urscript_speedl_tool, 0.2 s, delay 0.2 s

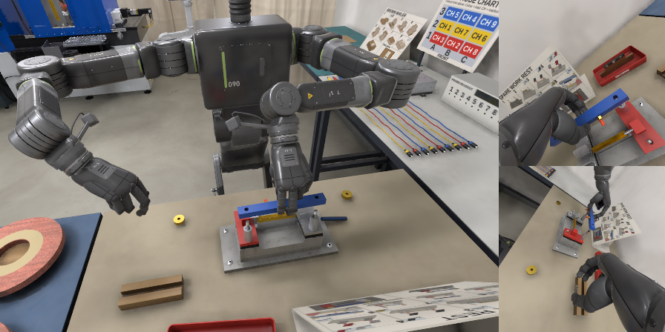R -281 451 418, 0 100 0, 98 0 -18, 32, tips 15 23 125, 23 70 125, 6 71 125, -10 40 66, -22 39 59. L 60 452 419, 1 100 1, -17 -1 98, 17, tips 15 -31 124, 23 -63 125, 6 -63 125, -11 -43 56, -22 -42 51. Base. Camera 638, -2 63 78, 100 3 0

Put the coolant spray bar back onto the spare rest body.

speedl(in_tool([0.000, 0.000, 0.000, 0.00, 0.00, 0.00]), a=5) # right
rq_move(170) # right
set_thumb([0.000, 0.000, 0.000]) # right
set_index([0.000, 0.000, 0.000]) # right
set_middle([0.000, 0.000, 0.000]) # right
set_ring([0.000, 0.000, 0.000]) # right
set_little([0.000, 0.000, 0.000]) # right
speedl(in_tool([0.003, 0.002, 0.007, 0.00, 0.00, 0.00]), a=5) # left
rq_move(249) # left
set_thumb([0.000, 0.000, 0.000]) # left
set_index([0.000, 0.000, 0.000]) # left
set_middle([0.000, 0.000, 0.000]) # left
set_ring([0.000, 0.000, 0.000]) # left
set_little([0.000, 0.000, 0.000]) # left
set_base([0.000, 0.000, 0.00])
